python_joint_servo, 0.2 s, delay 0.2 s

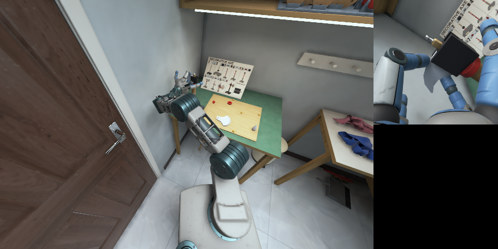R joints 0 -44 58 70 74 -12 -134, 833 147 310, 90 -43 0, 8 16 -98, 32, tips 0 -26 156, 98 0 155, 0 25 157, -97 0 156. Torso joints 584. Base. Camera 17 163 772, 64 0 -77, 0 -100 0
arm.servo_j([0.005, -0.775, 1.014, 1.216, 1.284, -0.217, -2.332])
arm.gripper.move(0.032)
arm.move_thumb(0.000, -0.026, 0.156)
arm.move_index(0.098, 0.000, 0.155)
arm.move_middle(0.000, 0.025, 0.157)
arm.move_ring(-0.097, 0.000, 0.156)
torso.move(0.584)
base.move(0.000, 0.000, 0.000)

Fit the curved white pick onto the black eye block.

arm.servo_j([0.005, -0.774, 1.014, 1.215, 1.284, -0.216, -2.333])
arm.gripper.move(0.037)
arm.move_thumb(0.000, -0.030, 0.157)
arm.move_index(0.097, 0.000, 0.156)
arm.move_middle(0.000, 0.028, 0.157)
